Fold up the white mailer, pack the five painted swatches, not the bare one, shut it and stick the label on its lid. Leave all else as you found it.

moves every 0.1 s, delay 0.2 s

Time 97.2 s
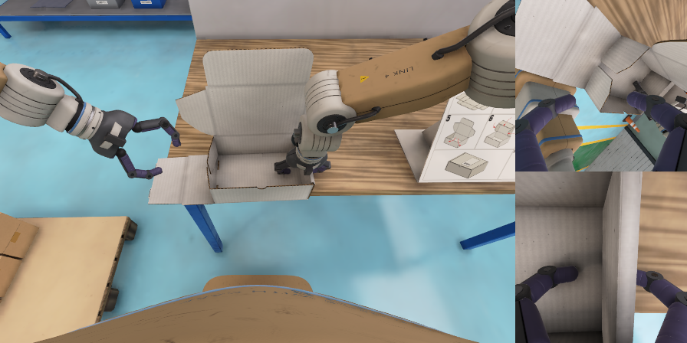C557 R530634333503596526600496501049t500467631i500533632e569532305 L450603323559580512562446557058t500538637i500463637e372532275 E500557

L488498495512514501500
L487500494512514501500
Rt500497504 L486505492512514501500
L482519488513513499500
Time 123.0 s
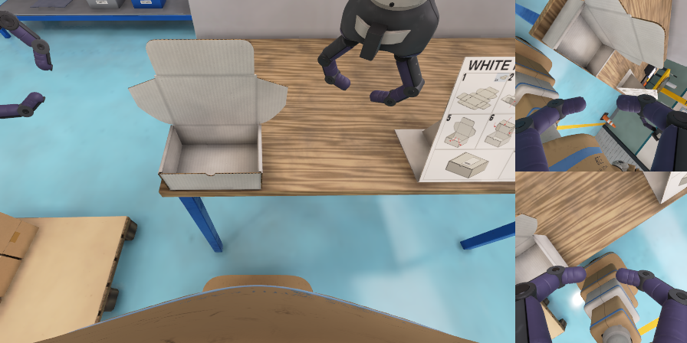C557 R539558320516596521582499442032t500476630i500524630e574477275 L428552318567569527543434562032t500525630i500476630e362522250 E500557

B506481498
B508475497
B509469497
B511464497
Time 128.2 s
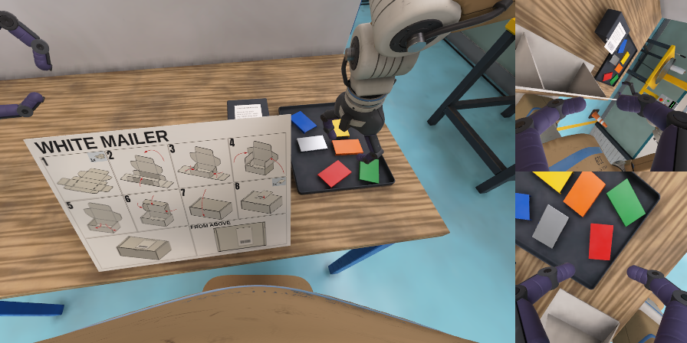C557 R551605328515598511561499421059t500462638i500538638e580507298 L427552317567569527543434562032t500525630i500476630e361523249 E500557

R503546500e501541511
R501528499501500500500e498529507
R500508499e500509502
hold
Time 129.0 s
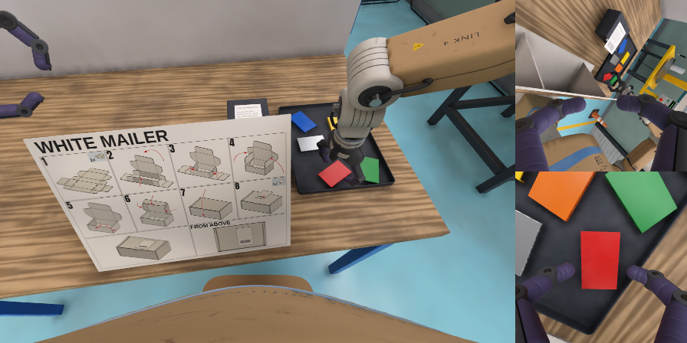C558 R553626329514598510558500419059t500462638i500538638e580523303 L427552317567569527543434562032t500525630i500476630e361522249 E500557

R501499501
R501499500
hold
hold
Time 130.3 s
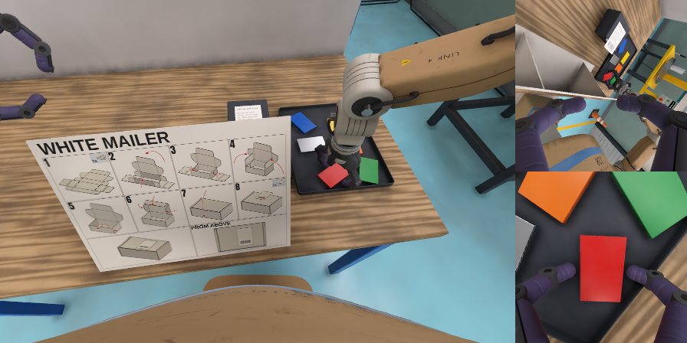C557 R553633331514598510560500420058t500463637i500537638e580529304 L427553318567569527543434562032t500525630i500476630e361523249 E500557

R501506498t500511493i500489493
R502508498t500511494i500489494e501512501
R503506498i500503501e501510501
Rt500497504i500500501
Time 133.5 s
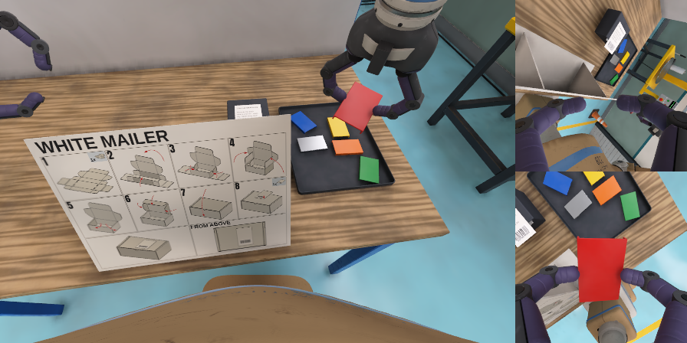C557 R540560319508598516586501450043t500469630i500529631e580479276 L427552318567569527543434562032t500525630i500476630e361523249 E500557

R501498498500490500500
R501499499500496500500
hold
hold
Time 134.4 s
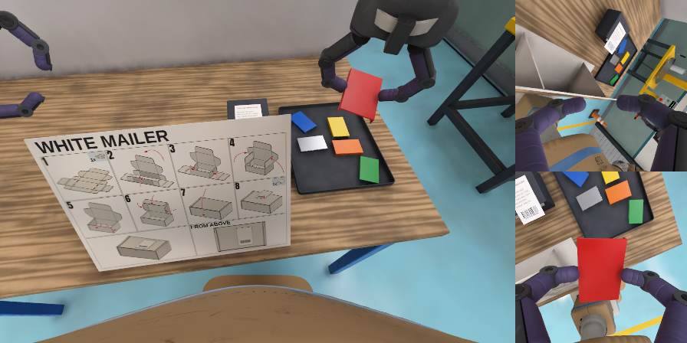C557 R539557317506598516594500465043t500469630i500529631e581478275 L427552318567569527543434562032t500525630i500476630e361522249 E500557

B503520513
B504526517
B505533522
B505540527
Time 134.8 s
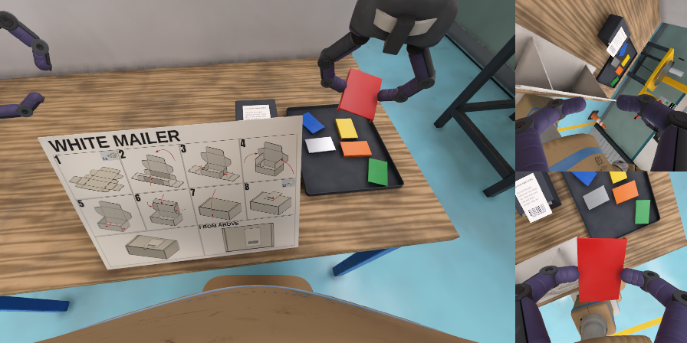C557 R539557317506598516594500465043t500469630i500529631e580478275 L427552318567569527543434562032t500525630i500476630e361523249 E500557

B505545530
B506550534
B507554537
B507560541
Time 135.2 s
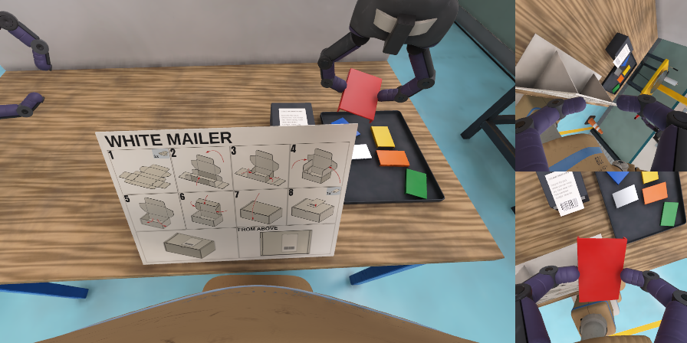C558 R539557317506598516594500465043t500469630i500529631e577478276 L427552317567569527543434562032t500525630i500476630e358523248 E500557

B507563542
B508566544
Rt500503500i500492497 B508569546
B508570547
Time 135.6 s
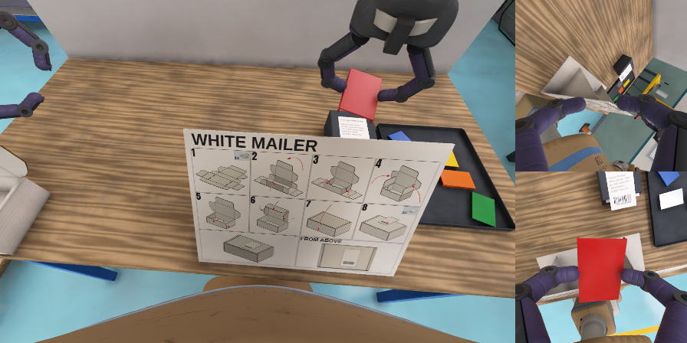C558 R539557317506599516594500465043t500469630i500529631e575478277 L427552317567569527543434562032t500525630i500476630e356523247 E500557

B508573549
B508572548
B508573549
B508571548
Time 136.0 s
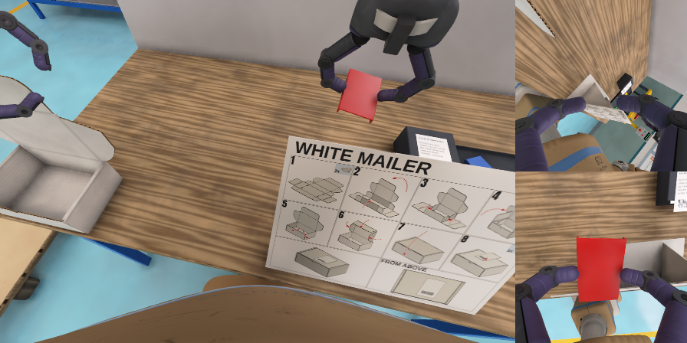C558 R539557317506599516594500465044t500468631i500528631e580478274 L427552317567569527543434562032t500525630i500476630e361523249 E500557

B508570547
B508568545
B507564543
B507560541
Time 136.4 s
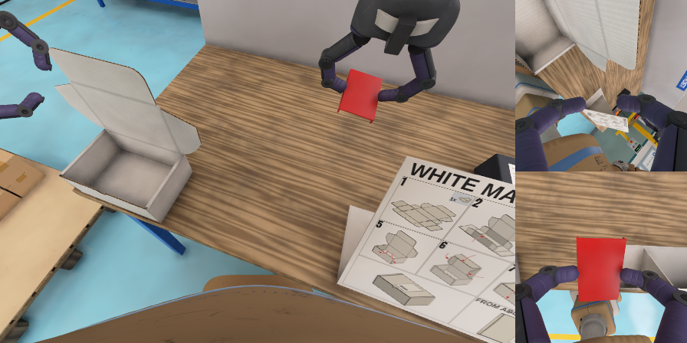C558 R539557317506598516594500465044t500468631i500528631e581478274 L427552317567569527543434562032t500525630i500476630e361523249 E500557

B507556537
B506553535
B505546531
B505540527
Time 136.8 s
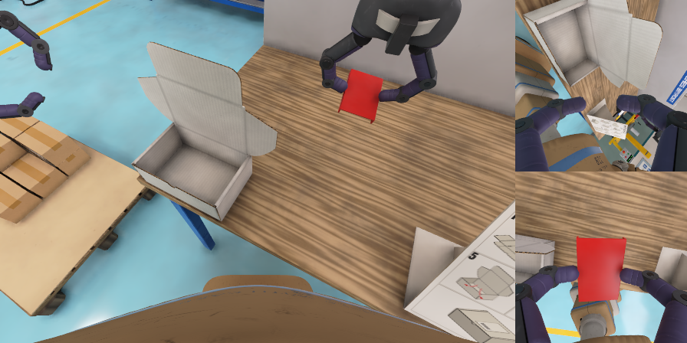C558 R539557317506598516594500465044t500468631i500528631e578478276 L428552317567569527543434562032t500525630i500476630e358522248 E500557

B505535523
B504528519
B503522515
B502514510
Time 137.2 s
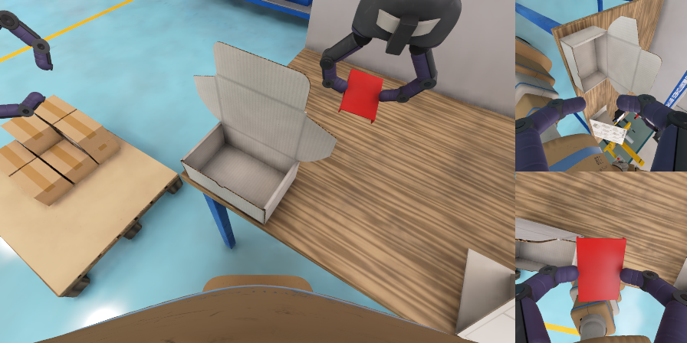C558 R540557317506598516594500465044t500468631i500528631e582478275 L428552317567569527543434562032t500525630i500476630e362522249 E500557

B501508505
hold
hold
hold
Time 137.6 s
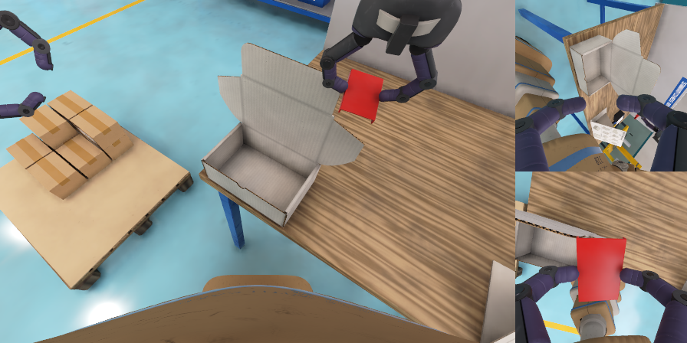C557 R540557317506598516594500465044t500468631i500528631e582478275 L428552318567569527543434562032t500525630i500476630e362522250 E500557

hold
hold
hold
hold
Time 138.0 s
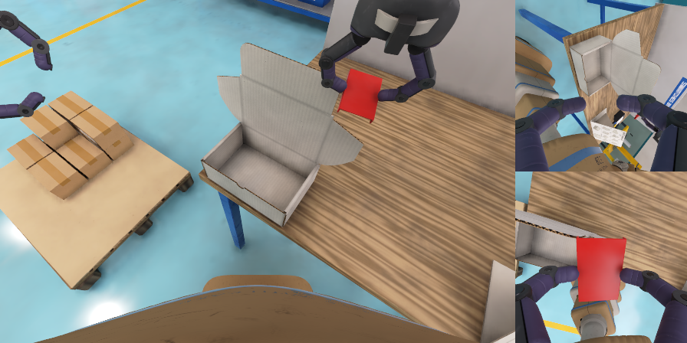C557 R539557317506598516594500465044t500468631i500528631e581478275 L427552318567569527543434562032t500525630i500476630e361523249 E500557

R486512497500494500500
R470526495500488500500
R462532494500486500500
R463530494500486501500
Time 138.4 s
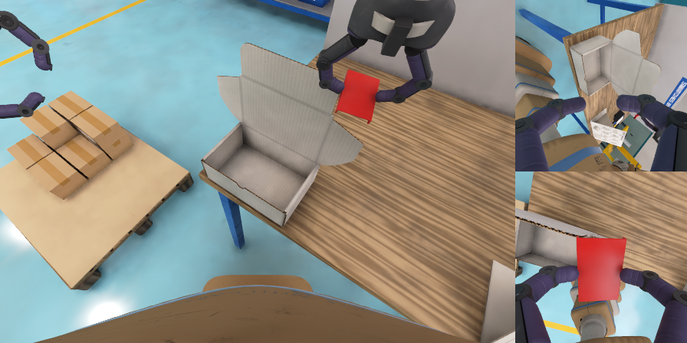C557 R534561317505599516596500471044t500468631i500528631e576480278 L427552318567569527543434562032t500525630i500476630e361523250 E500557

R466531495501487501500
R469534498501489501500
R476537504500494501500
R480542509
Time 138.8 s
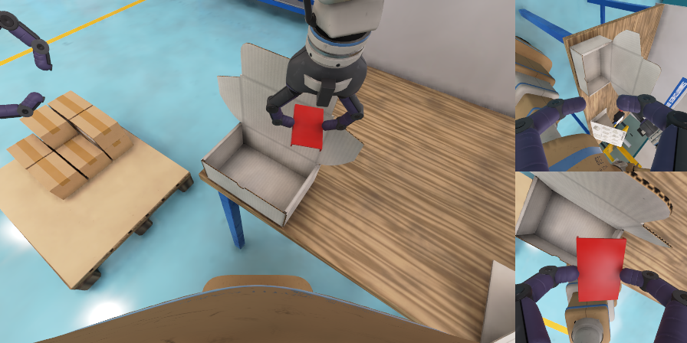C557 R519575315502598517600499491044t500468631i500528631e565487285 L427552318567569527543434562032t500525630i500476630e361522249 E500557

R483544512
R485544513
R488544512
R492545511
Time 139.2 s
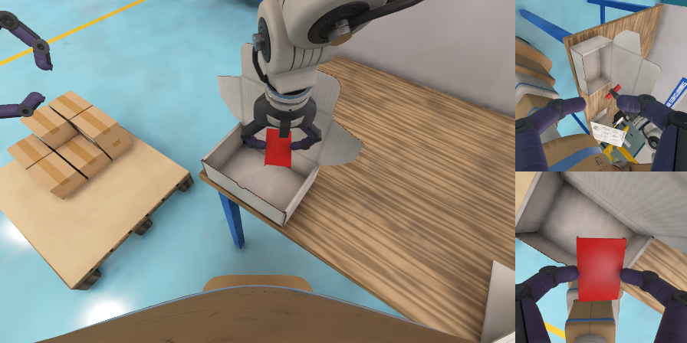C558 R510593319502599516600499494044t500468631i500528631e554500293 L428552318567569527543434562032t500525630i500476630e362522249 E500557

R496546510e491543515
R499547508e495548515
R501547505e498547512
R502545503e496543507
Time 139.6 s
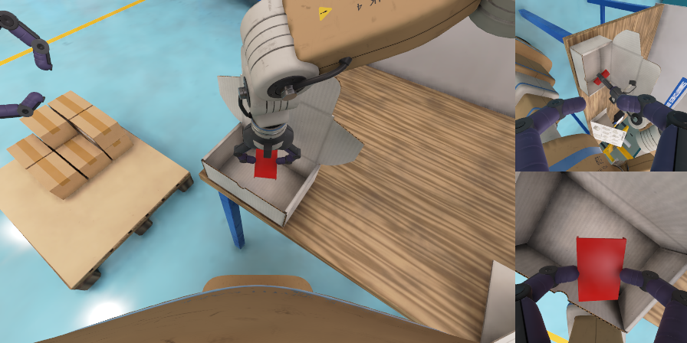C557 R506614324501599516600500494044t500468631i500528631e549517299 L428552317567569527543434562032t500525630i500476630e362522249 E500557

R502533501e498532505
R502519500e499521503
R502507499
R502501499
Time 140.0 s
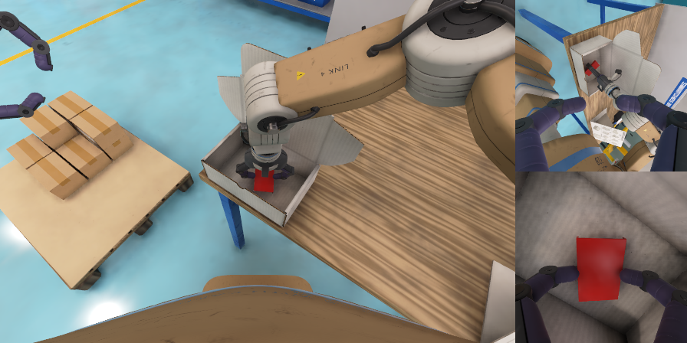C558 R506631326501599517600500494044t500468631i500528631e548531301 L428552317567569527543434562032t500525630i500476630e362522249 E500557

hold
hold
Rt500502499i500496498
R501499499t500501500i500499500
Rt500498503i500502500
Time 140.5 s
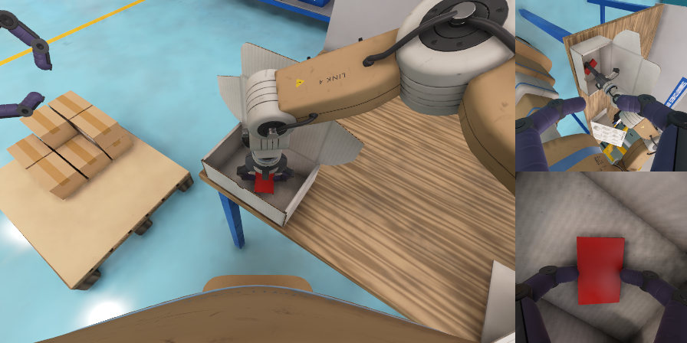C558 R506632326501599517600500494044t500468631i500528631e549532301 L428552317567569527543434562032t500525630i500476630e362522249 E500557

R501499499t500495507i500504501
Rt500492509i500510507
Rt500497503i500508507
Rt500498500
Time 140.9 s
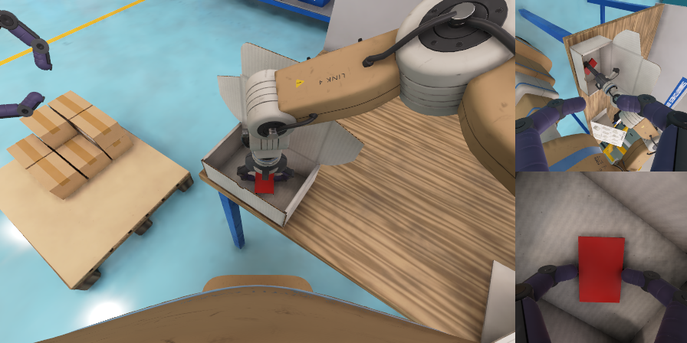C558 R506632326501599517600500494052t500464637i500532633e548532301 L428552317567569527543434562032t500525630i500476630e362522249 E500557

Rt500497499
Rt500494500
Rt500498498
R501488498t500500497
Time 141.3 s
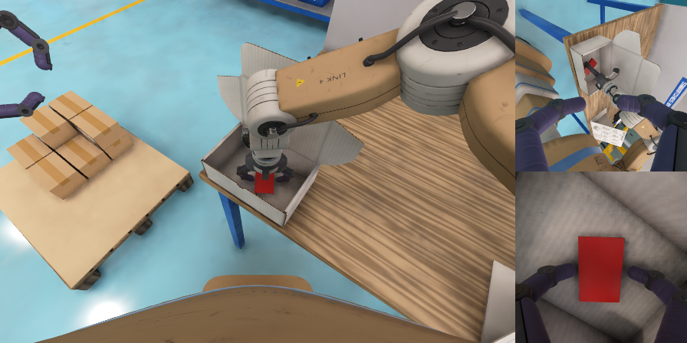C557 R506632326501599517600500494059t500462637i500538638e549532301 L428552318567569527543434562032t500525630i500476630e362522249 E500557

R501467497t500501498
R502451495t500501501
R502447492t500500503
R503446491
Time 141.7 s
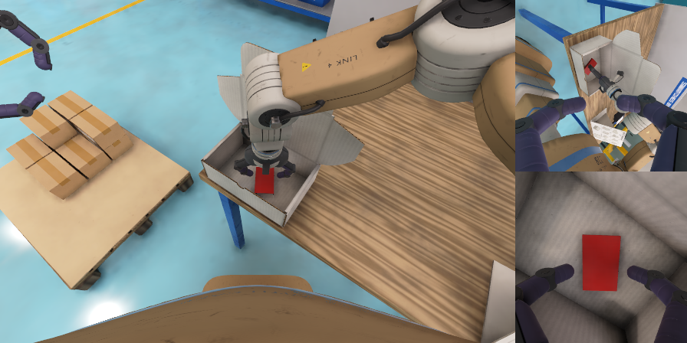C558 R506618324501598518600500494060t500462636i500538638e551524301 L428552317567569527543434562032t500525630i500476630e362522249 E500557

R505447490
R510449488499501499500
R515451486499502499500e514463487
R518451485500503500500e517460483
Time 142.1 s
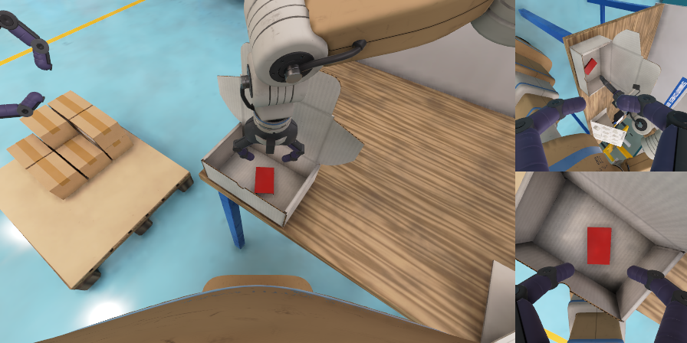C557 R508598321501598518600500494060t500462638i500538638e556509298 L428552317567569527543434562032t500525630i500476630e362522249 E500557

R519451484500503500500e518463482
R523454487499503499500e520465479
R529458493e524469479
R534461498499502499500e528475480
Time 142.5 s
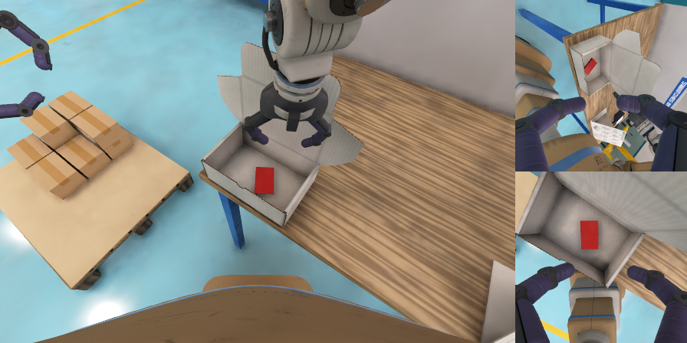C557 R516578316501598519599501490060t500462638i500538638e566492290 L428552317567569527543434562032t500525630i500476630e361522249 E500557

R538462502499502500500e529476476
R540463503499502500500e528478475
R540463503499502500500
R531472502
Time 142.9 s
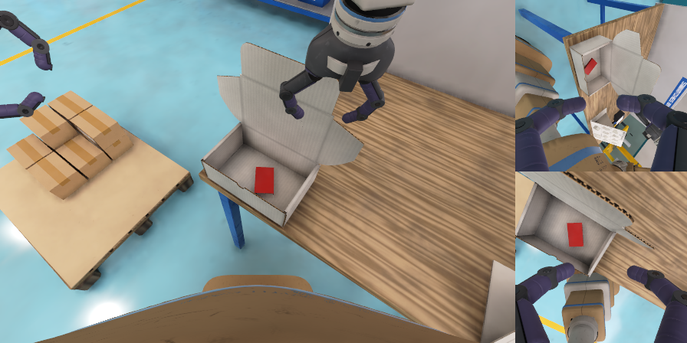C557 R531562316501598518599501487060t500462638i500538638e579481279 L427552318567569527543434562032t500525630i500476630e361522249 E500557

R516486500
hold
R500499499
hold
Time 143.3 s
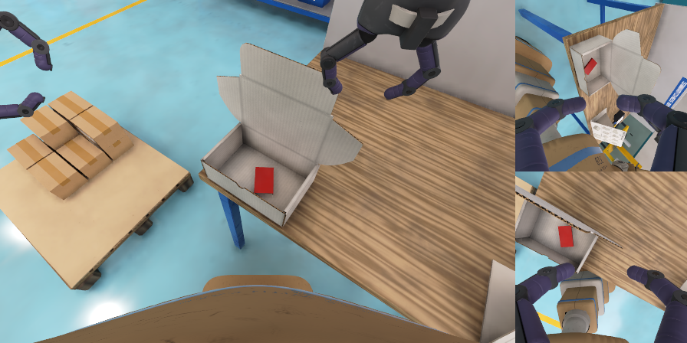C557 R539555317502599517599501486060t500462638i500538638e584479275 L427552318567569527543434562032t500525630i500476630e361523249 E500557

hold
hold
hold
hold
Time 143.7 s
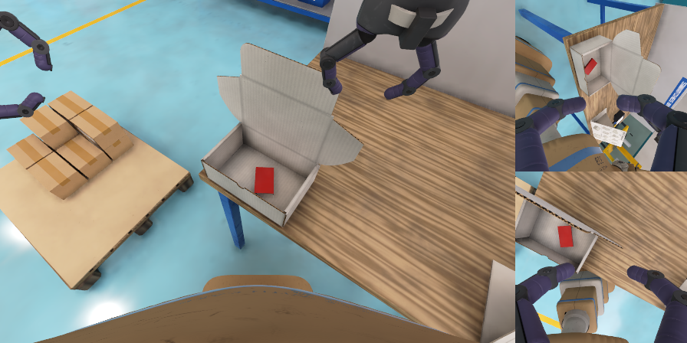C557 R539555317502599517599500486060t500462638i500538638e584479275 L427552318567569527543434562032t500525630i500476630e361523249 E500557

B500499499
B499494496
B498486491
B496479485
B495472480
